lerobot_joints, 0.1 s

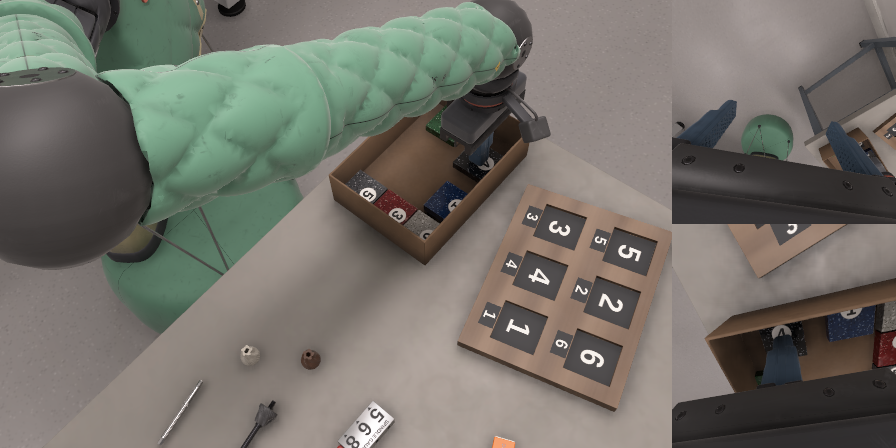R joints -39 133 31 124 110 -60 93, 636 -292 828, 0 0 -100, -63 -78 0, 0. L joints 112 25 -93 87 110 -97 63, 809 13 1055, 0 0 -100, 0 -100 0, 110. Torso joints 453. Camera 569 -847 1582, -13 50 -85, 99 7 -12
{"right_j1.pos": -39.3, "right_j2.pos": 133.0, "right_j3.pos": 31.4, "right_j4.pos": 123.6, "right_j5.pos": 109.6, "right_j6.pos": -59.9, "right_j7.pos": 93.0, "right_grip.pos": 0, "left_j1.pos": 112.3, "left_j2.pos": 24.8, "left_j3.pos": -93.0, "left_j4.pos": 86.6, "left_j5.pos": 109.5, "left_j6.pos": -97.4, "left_j7.pos": 62.6, "left_grip.pos": 100, "t1.pos": 453.2}

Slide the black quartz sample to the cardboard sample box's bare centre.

{"right_j1.pos": -37.6, "right_j2.pos": 131.3, "right_j3.pos": 29.9, "right_j4.pos": 125.8, "right_j5.pos": 108.6, "right_j6.pos": -60.2, "right_j7.pos": 93.6, "right_grip.pos": 0, "left_j1.pos": 112.3, "left_j2.pos": 24.8, "left_j3.pos": -93.0, "left_j4.pos": 86.6, "left_j5.pos": 109.5, "left_j6.pos": -97.4, "left_j7.pos": 62.5, "left_grip.pos": 100, "t1.pos": 453.1}
